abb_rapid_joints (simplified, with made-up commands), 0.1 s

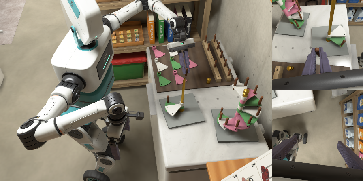R joints -7 111 29 114 -62 100 -147, 338 -380 254, 0 0 -100, 0 -100 0, 128. L joints 101 57 -94 104 -74 57 -15, 530 148 183, 31 -53 -79, -86 -51 0, 11. Torso joints 360. Base. Camera 603 -910 1248, -21 62 -76, 96 26 -6
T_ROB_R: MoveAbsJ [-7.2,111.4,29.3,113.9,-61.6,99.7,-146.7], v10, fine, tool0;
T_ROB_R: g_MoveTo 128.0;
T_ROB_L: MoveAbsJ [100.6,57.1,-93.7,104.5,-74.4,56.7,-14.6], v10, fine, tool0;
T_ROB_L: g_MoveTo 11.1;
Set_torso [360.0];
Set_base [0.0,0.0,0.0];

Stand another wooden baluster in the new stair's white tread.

T_ROB_R: MoveAbsJ [-7.2,111.3,29.3,113.9,-61.6,99.7,-146.7], v10, fine, tool0;
T_ROB_L: MoveAbsJ [100.2,51.7,-92.3,105.8,-73.9,56.9,-14.2], v400, fine, tool0;
T_ROB_L: g_MoveTo 6.6;
